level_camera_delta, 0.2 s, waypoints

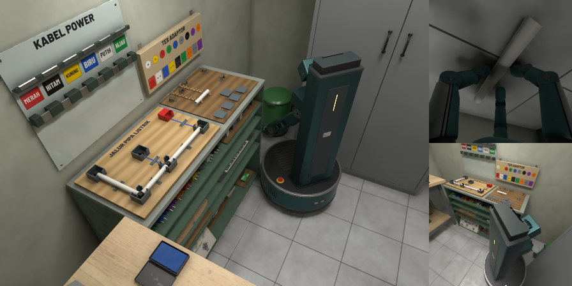R 199 1801 1915, -19 98 6, -53 -5 -85, 38, tips 0 -28 153, 24 14 153, -24 14 152. Base. Camera 1823, -4 68 73, 100 6 0

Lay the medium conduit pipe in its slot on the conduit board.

R497500496499500498501i501500500m499500500 B500500500
